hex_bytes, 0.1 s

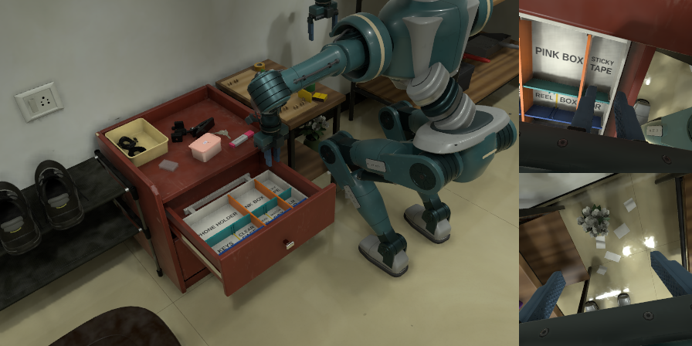R 208 788 1839, 1 100 0, 83 0 55, 110. L -19 948 1214, 0 100 0, 77 0 64, 24. Base. Camera 1386, -4 64 77, 100 7 0

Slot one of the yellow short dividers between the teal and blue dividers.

80080080080080080000088A8C4718800800800C81800800800
